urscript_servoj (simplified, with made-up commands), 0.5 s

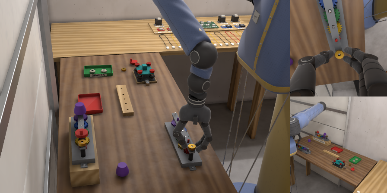R joints 103 -12 -113 105 -62 5 41, 504 283 91, 1 0 -100, -97 26 -1, 29, tips 0 -26 177, 15 26 179, -15 26 178. Torso joints 794. Base. Camera 884 1310 915, -17 -85 -50, -98 18 2
servoj([1.8002, -0.2153, -1.9793, 1.8361, -1.0819, 0.0916, 0.7212])
rq_move(206)
set_thumb([0.000, -0.026, 0.177])
set_index([0.015, 0.026, 0.179])
set_middle([-0.015, 0.026, 0.178])
set_torso([0.794])
set_base([0.000, 0.000, 0.0000])

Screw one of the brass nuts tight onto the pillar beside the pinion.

servoj([1.9005, -0.2665, -2.0710, 1.8407, -0.9371, 0.1562, -0.2242])
rq_move(207)
set_middle([-0.015, 0.025, 0.178])
set_base([0.000, 0.000, -0.0003])
